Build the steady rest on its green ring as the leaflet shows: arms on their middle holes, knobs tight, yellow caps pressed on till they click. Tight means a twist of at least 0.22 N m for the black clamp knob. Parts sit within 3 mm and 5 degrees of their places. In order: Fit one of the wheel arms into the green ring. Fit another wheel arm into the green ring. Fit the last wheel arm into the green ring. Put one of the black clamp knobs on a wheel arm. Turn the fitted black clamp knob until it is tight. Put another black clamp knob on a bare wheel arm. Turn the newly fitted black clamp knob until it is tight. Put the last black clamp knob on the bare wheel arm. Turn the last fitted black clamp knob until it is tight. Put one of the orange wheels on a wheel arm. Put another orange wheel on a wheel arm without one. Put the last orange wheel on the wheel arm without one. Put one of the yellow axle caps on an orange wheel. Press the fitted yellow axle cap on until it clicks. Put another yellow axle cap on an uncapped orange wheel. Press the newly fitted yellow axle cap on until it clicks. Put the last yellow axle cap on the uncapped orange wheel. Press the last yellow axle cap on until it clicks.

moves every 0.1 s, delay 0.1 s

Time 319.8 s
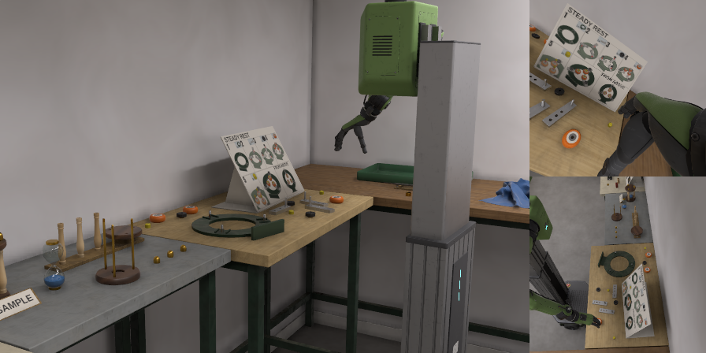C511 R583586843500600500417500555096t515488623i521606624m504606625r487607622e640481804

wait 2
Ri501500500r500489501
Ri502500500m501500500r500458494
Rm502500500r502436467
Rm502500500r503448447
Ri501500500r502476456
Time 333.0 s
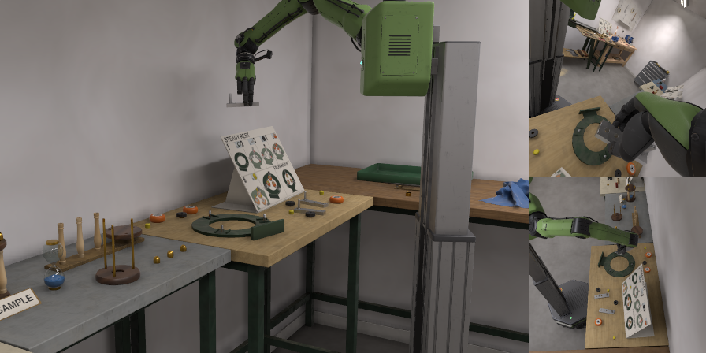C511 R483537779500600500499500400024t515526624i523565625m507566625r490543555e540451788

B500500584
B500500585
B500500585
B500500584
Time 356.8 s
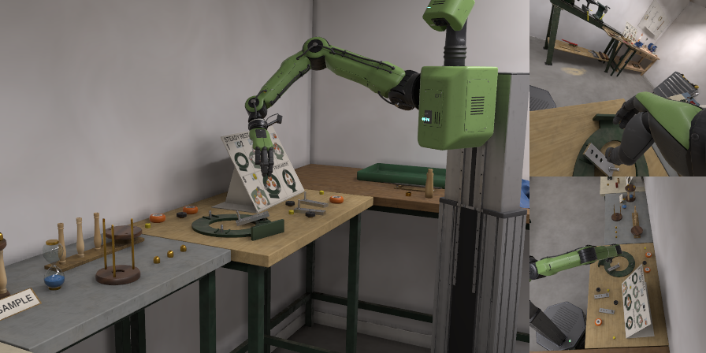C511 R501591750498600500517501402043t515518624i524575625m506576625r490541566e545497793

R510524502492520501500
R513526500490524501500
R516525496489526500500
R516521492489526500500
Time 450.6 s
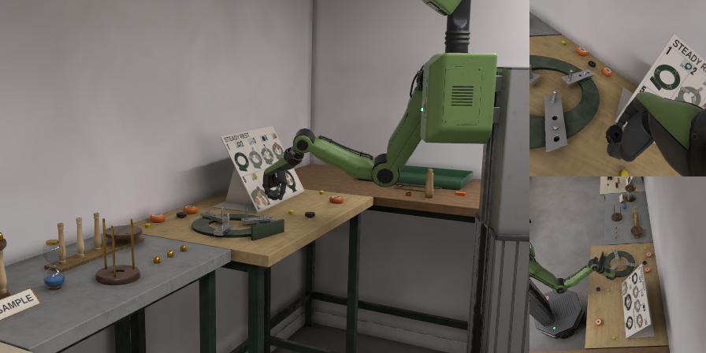C511 R508616771501600500414500550016t515525624i515568625m506544563r490543556e599591753

R487500463499487500500
R492500478500492500500
R497500491
hold
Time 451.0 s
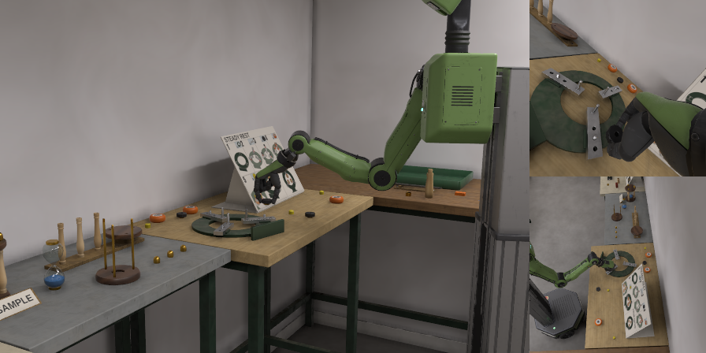C511 R502616755500600500405500531016t515525624i515568625m506544563r490543556e595592743

hold
R499503496500499500500
R498506492500497500500
R497510490500496500500
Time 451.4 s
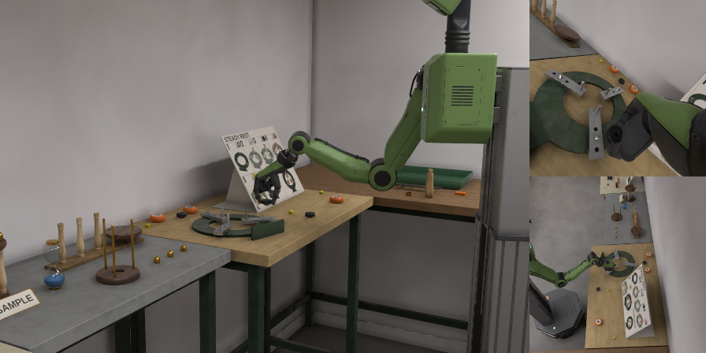C511 R502617754500600500405500530016t515525624i515568625m506544563r490543556e595592742

R497512490500496500500
R498511493
R499507497
R499504499
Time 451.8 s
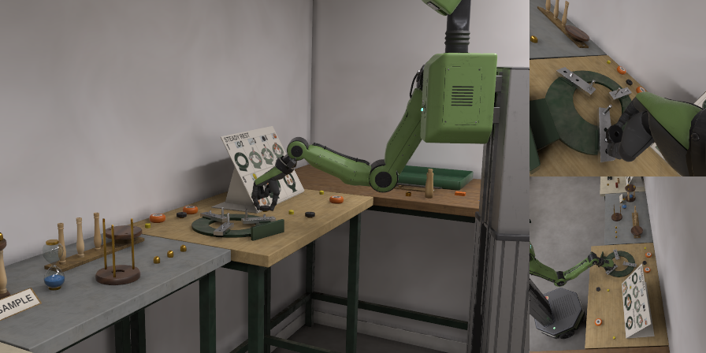C511 R501621750500600500403500525016t515525624i515568625m506544563r490543556e595593739

R500501499500500500500
hold
hold
R500500500
R500502500
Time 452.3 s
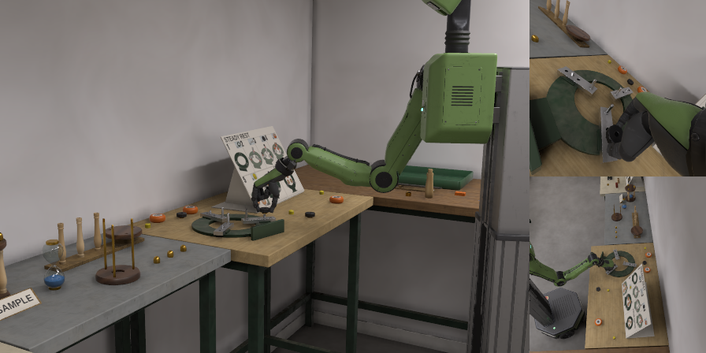C511 R501622750500600500403500525016t515525624i515568625m506544563r490543556e595593739

R500505500
R500506500
R500505500
R500506500
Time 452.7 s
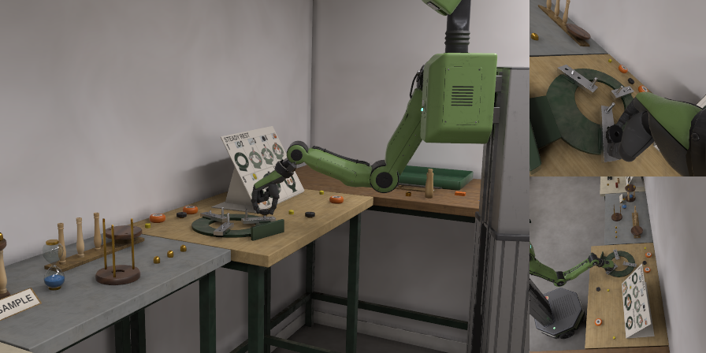C511 R501624750500600500403500525016t515525624i515569625m506544563r490543556e596593739

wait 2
Rt501515496
Rt501503499i501497499m500500502r500500501
Rt500495500i500505500r500499502
Rt496495500i503504500m500500503r500499503
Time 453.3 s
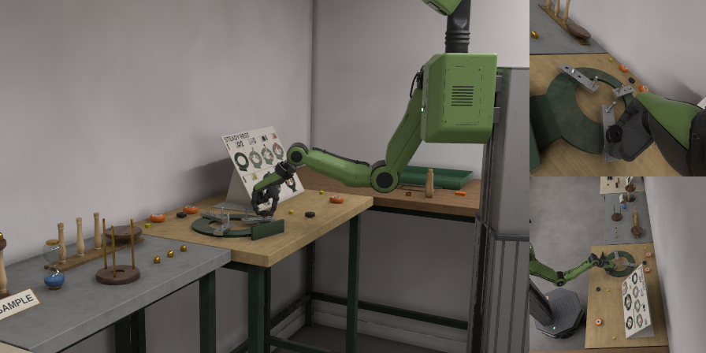C511 R501625750500600500403500525017t515525624i515569625m506544564r490543556e596593739

Rt490498500i510501500m500500503
Rt484504500i516496500r500500502
Rt483508500i516492500m500500502r500500502
Rt490510500i509491500
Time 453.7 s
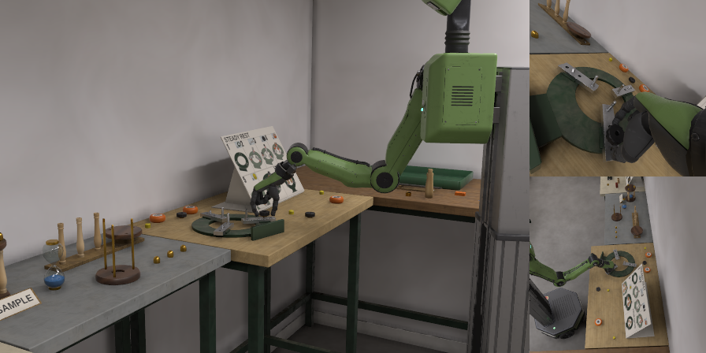C511 R501626750500600500403500525019t503523624i527570625m506544567r490542559e596593739

Rt501512500i500489499m500500501
Rt510515499i493486497m500500501
Rt512515498i491484495r500500501
Rt511507499i492488496
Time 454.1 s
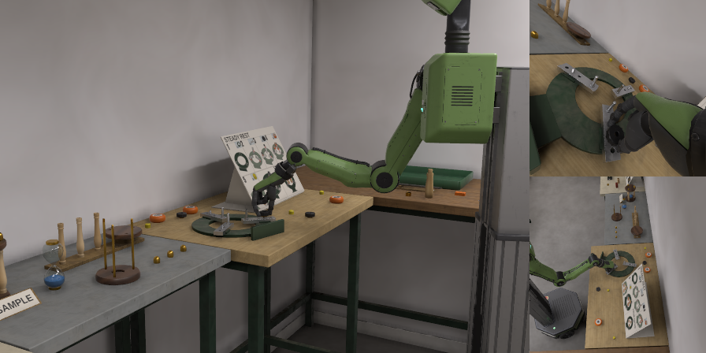C511 R501626750500600500403500525004t500535624i532562625m506544568r490542560e596593739

Rt512507499m500500501
Rt513506499i492489496
Rt513508498i491488495
Rt514509497i491488495
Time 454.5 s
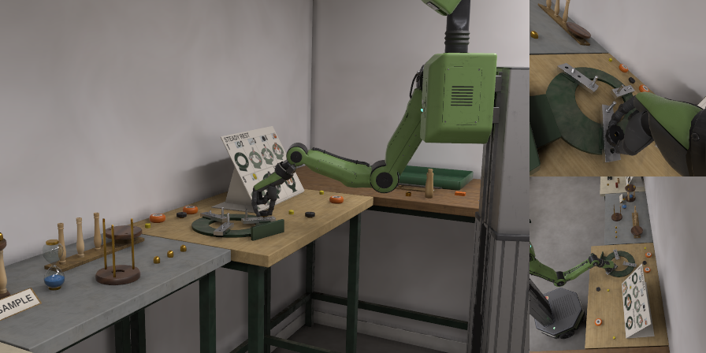C511 R500626750500600500403500525008t503531624i528564626m506544569r490542561e596593739

Rt514511496i492487495
Rt513513496i494486495
Rt512515495i496485495
R501500499i498484495
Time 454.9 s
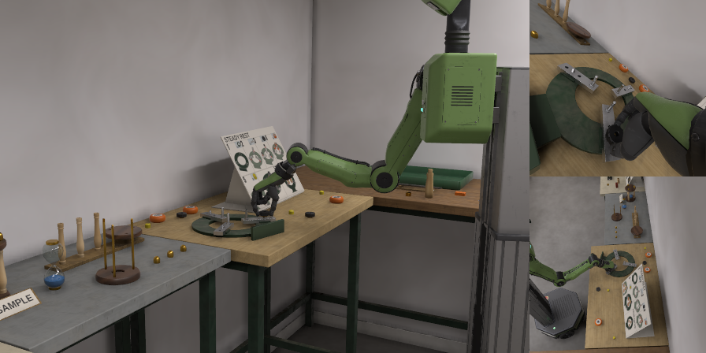C511 R501626750500600500403500525015t511526625i518568626m506544569r490542561e596593739

Rt503498500i497502500
Rt501495500i498504500
Rt499495500i501504500
Rt493497500i507501500
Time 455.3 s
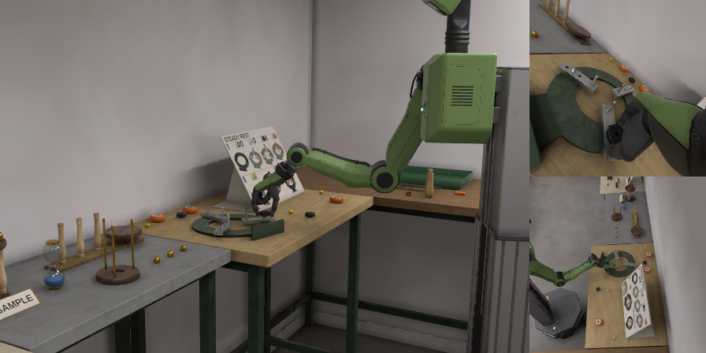C511 R501626750500600500403500525020t515523624i514572625m506544569r490542561e596593739

Rt486502500i514497500
Rt483507500i517493500
Rt487509500i512491500
Rt497511500i504490499
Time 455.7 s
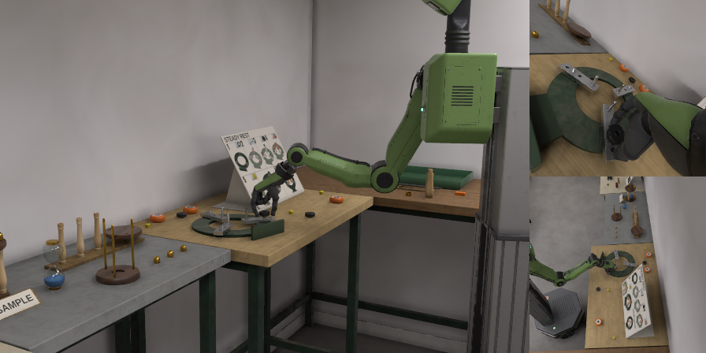C511 R501626750500600500403500525017t499525625i530568626m506544569r490542561e596593739

Rt507514499i495487497
Rt512516498i491485495
Rt513509499i492488496
hold
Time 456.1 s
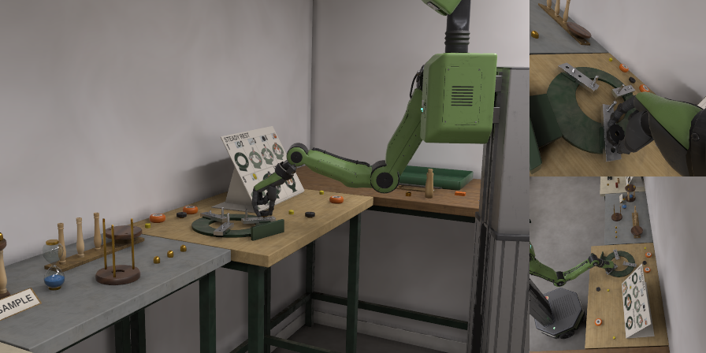C511 R501626750500600500403500525005t499534624i531563625m506544569r490542561e596593739

Rt513508499i493488496
Rt513510498i492488496
Rt514510497i491488495
Rt514512496i491487495
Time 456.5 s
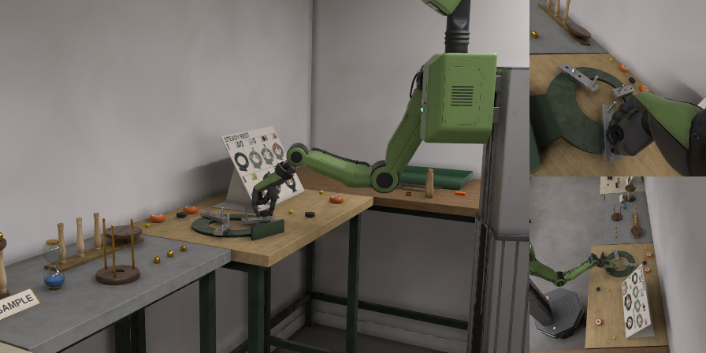C511 R501626750500600500403500525010t504529625i527565626m506544569r490542561e596593739

Rt513513496i492486495
Rt512515495i494485495
Rt510516495
Rt503499499i497500499
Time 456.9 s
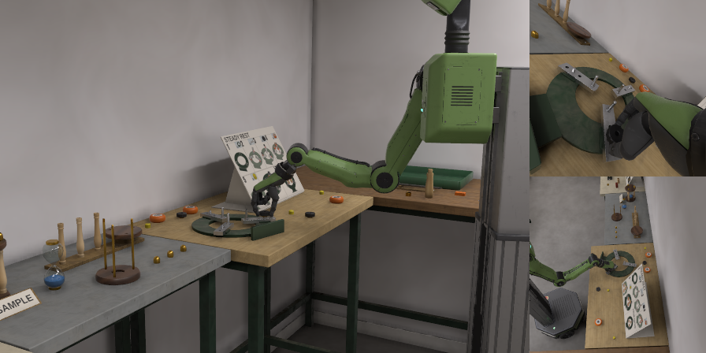C511 R501626750500600500403500525016t513526625i516569625m506544569r490542561e596593739

Rt501496500i499503500
Rt500495500i500504500
Rt495497500i504502500
Rt488500500i511499500
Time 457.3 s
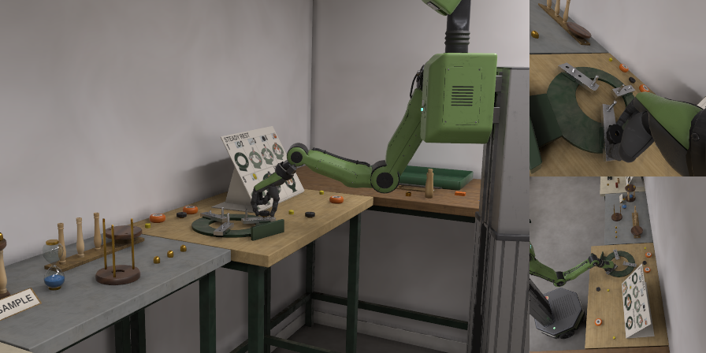C511 R501626750500600500403500525021t515522624i515572625m506544569r490542561e596593739

Rt483506500i516494500
Rt484509500i515492500
Rt493510500i508491500
Rt503513499i498488498
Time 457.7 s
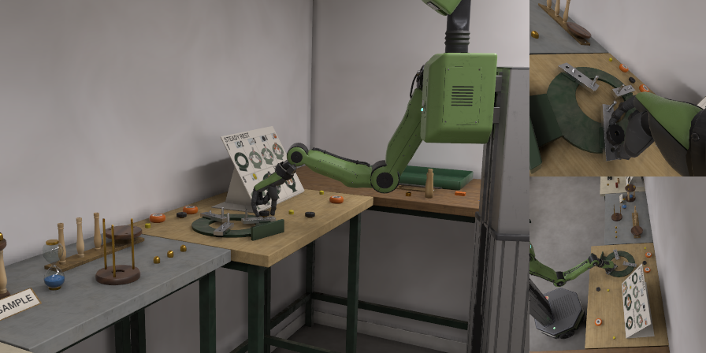C511 R501626750500600500403500525013t497527625i532566625m506544569r490542561e596593739

Rt511515499i492485496
Rt514510500
Ri492488496
Rt513508499i492488496
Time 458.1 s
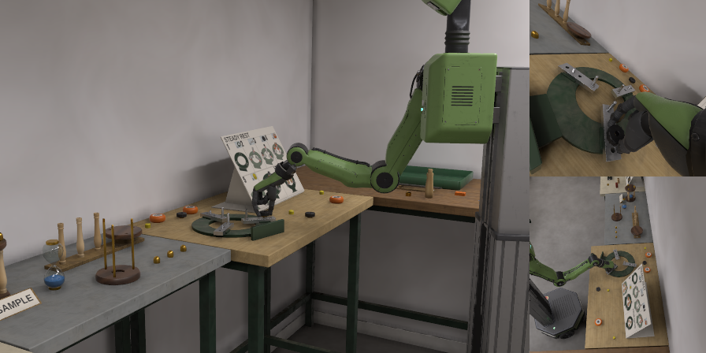C511 R501626750500600500403500525005t499534624i532562625m506544569r490542561e596593739

Rt513509498i492488496
Rt513510497i491488495
Rt513511496i491487495
Rt514513496i492487495
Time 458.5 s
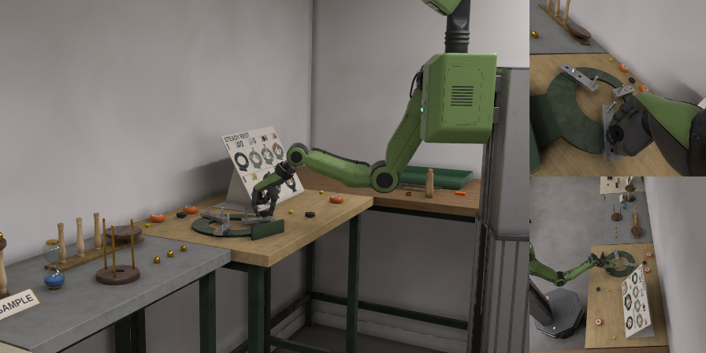C511 R501626750500600500403500525012t505529625i526566626m506544569r490542561e596593739

Rt513514495i494485495
Ri496484495
Rt504499499i495500499
Rt502497500i498502500
